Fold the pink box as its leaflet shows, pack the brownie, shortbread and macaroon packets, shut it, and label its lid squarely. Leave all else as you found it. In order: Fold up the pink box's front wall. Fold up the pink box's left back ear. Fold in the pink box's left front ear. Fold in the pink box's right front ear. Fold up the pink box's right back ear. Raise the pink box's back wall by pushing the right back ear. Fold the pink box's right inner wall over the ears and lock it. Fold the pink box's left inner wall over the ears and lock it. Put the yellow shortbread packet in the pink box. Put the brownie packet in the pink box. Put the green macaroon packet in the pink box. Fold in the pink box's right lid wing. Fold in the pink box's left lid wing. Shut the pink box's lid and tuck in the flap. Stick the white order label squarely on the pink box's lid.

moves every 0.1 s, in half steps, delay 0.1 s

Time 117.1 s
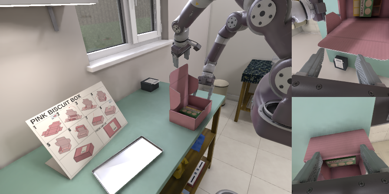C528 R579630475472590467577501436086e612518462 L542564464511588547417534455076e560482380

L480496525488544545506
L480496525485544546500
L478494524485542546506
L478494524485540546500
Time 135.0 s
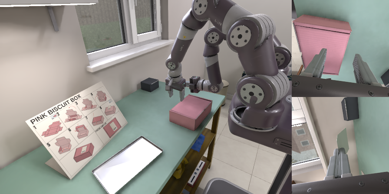C528 R548608486425513565510599491000e583532454 L533608442511596525424492565060e550498393

R534494438500500500500
R514496475
hold
hold
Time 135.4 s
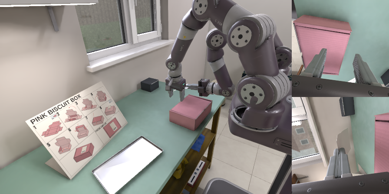C528 R555607473425514564511599491000e579534442 L533608442511596525424491565060e550498393

hold
hold
B496500500
B486501500
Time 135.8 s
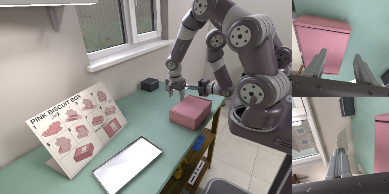C528 R555607473425514565511599491000e579534441 L533608442511596525424491565060e550498393

B470503500
B456504499
B445504499
B441504499
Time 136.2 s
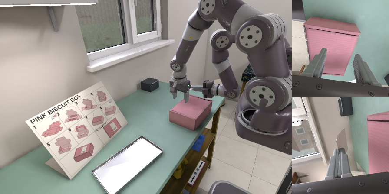C528 R562607466425514565511599491000e587534433 L540609435511596525424492565060e558497385

B441505499
B447505499
B458504499
B472502500
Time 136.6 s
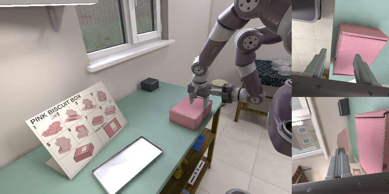C528 R581607449425514565510599491000e604534417 L558608418511596525425491565060e575498369

hold
hold
hold
hold
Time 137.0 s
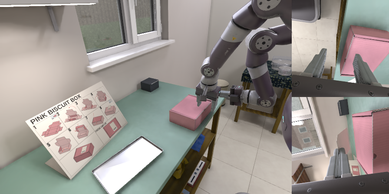C528 R586607443425514565510599491000e609534412 L563608413511596525425491565060e580498364

hold
hold
hold
hold
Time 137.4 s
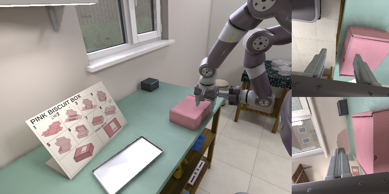C528 R585607444425514565511599491000e609534412 L563608413511596525425491565060e580498364

hold
R464514512505500504500 L482504538502500494491
R427528524509500510500 L465508577504500489482
R412540531508500512500 L453514598506500485500
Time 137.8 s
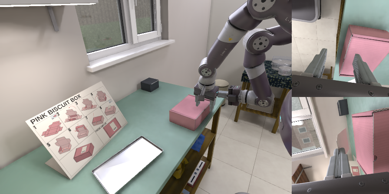C528 R583608445425512565509599492000e609535413 L562608416512596526425492565051e579499365

R424544527507500509500 L451514597507500486491
R454550515 L454512596507500488500
R484550503 L460512596507500488495
R504538495499500497500 L481518597508500490500
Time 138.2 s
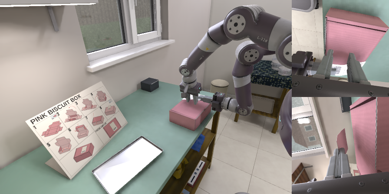C528 R567617450425504566503600498000e604547414 L551612436522593528424498565033e570514376

R509526493496500494500 L506524598507498492500
R507516494493500491500 L536528592
R506512496491500490500 L554532580
R506508496491500490500 L544540548
